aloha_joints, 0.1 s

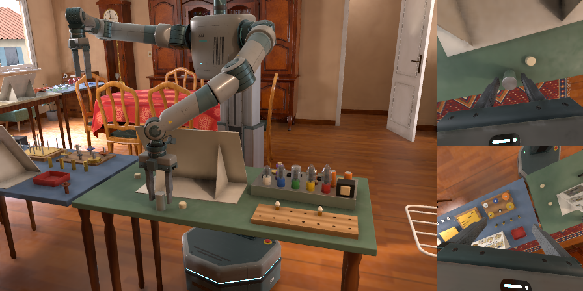R joints 108 72 -96 108 -81 99 -128, 519 -461 1236, 0 0 -100, 26 97 0, 128. L joints 73 20 -108 62 86 -62 58, 698 172 842, 0 0 -100, -22 97 0, 61. Torso joints 880. Base. Camera 1523 1029 1394, -78 -56 -29, -58 81 -2
[1.272, 0.353, -1.879, 1.074, 1.503, -1.080, 1.007, 0.48, 1.881, 1.248, -1.674, 1.892, -1.417, 1.720, -2.228, 1.00, 0.880, 0.000, 0.000, 0.000]

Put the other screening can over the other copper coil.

[1.271, 0.353, -1.879, 1.072, 1.503, -1.081, 1.006, 0.17, 1.881, 1.248, -1.674, 1.892, -1.417, 1.720, -2.229, 1.00, 0.880, 0.000, 0.000, 0.000]
